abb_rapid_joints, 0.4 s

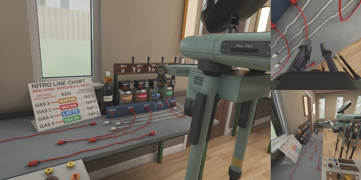R joints 75 107 -82 121 100 -87 87, 644 -106 880, 10 -9 -99, -64 -77 0, 29. Torso joints 600. Base. Camera -251 618 1271, 83 -49 -25, -50 -87 5
MoveAbsJ [75.3,106.8,-82.4,121.2,100.4,-87.3,87.0], vmax, fine, tool0;
g_MoveTo 29.3;
Set_torso [600.2];
Set_base [0.0,0.0,0.0];

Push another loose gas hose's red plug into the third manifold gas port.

MoveAbsJ [75.4,106.8,-82.4,121.2,100.4,-87.3,86.9], vmax, fine, tool0;
Set_base [-10.7,68.9,0.0];
